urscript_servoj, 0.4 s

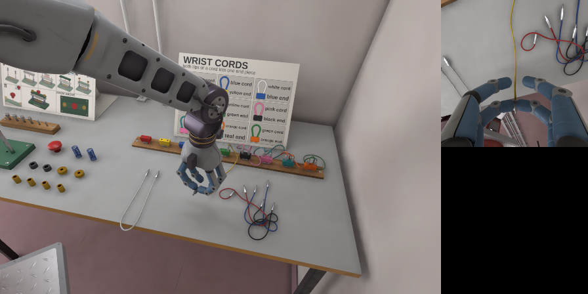R joints -15 20 110 -1 54 73, 777 122 104, -6 -3 -100, 54 -84 0, 16, tips 18 -11 141, 18 21 144, -18 10 131, -18 -8 131. Torso joints 300. Camera 601 -259 622, 38 63 -67, 87 -49 3
servoj([-0.2649, 0.3453, 1.9248, -0.0195, 0.9342, 1.2768])
rq_move(222)
set_thumb([0.018, -0.011, 0.141])
set_index([0.018, 0.021, 0.144])
set_middle([-0.018, 0.010, 0.131])
set_ring([-0.018, -0.008, 0.131])
set_torso([0.300])

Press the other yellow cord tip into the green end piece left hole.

servoj([-0.2663, 0.1667, 2.0572, 0.0072, 0.6792, 1.3020])
set_middle([-0.018, -0.019, 0.107])
set_ring([-0.018, 0.020, 0.108])
